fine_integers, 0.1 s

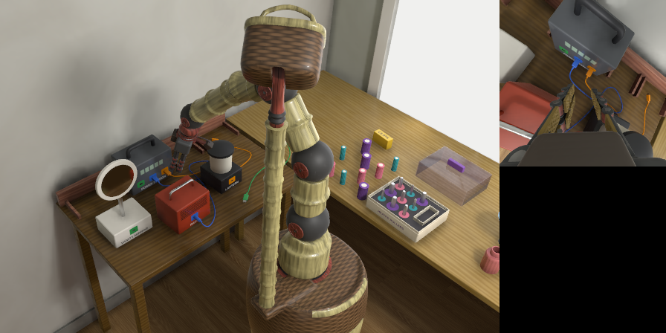R 591 125 928, 38 5 -93, 64 -73 22, 36. Base. Camera -783 827 2221, 61 -45 -65, -58 -81 2
59090,12548,92759,27815,11066,5710,3585,0,0,0

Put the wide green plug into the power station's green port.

57282,10816,93984,26305,12943,6492,3583,5,-1,2
